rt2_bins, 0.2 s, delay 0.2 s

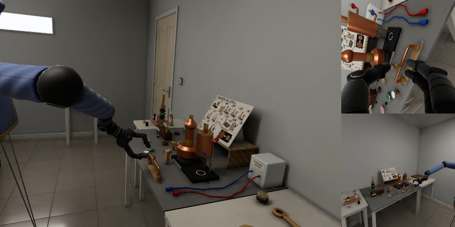R 834 -209 159, 79 3 -61, -58 -26 -77, 36, tips 0 -30 176, 15 29 178, -15 28 178. Base. Camera 544 -1336 656, 35 91 -23, 94 -34 7

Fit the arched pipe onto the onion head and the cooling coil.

0 129 131 118 140 125 117 194 128 128 128 128 128 128 128 128 128 128 128 128
